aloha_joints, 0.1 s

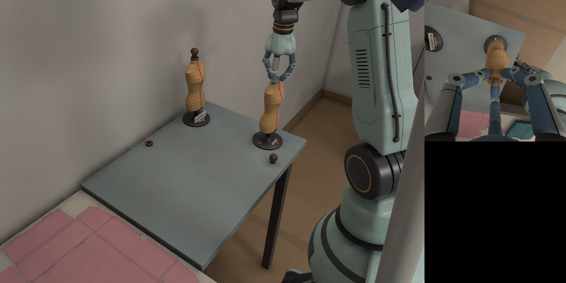R joints 46 12 99 7 63 153, 323 -326 1076, 1 0 -100, -93 37 -1, 24, tips 0 -19 146, 17 10 146, -19 11 146. Torso joints 261. Base. Camera 37 634 1576, 37 -70 -61, -88 -48 1
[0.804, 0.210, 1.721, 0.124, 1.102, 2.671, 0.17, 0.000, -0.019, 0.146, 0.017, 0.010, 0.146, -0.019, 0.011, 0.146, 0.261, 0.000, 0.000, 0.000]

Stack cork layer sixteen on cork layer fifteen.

[0.804, 0.209, 1.721, 0.124, 1.102, 2.671, 0.18, 0.000, -0.021, 0.146, 0.019, 0.011, 0.146, -0.021, 0.012, 0.146, 0.261, 0.000, 0.000, 0.000]
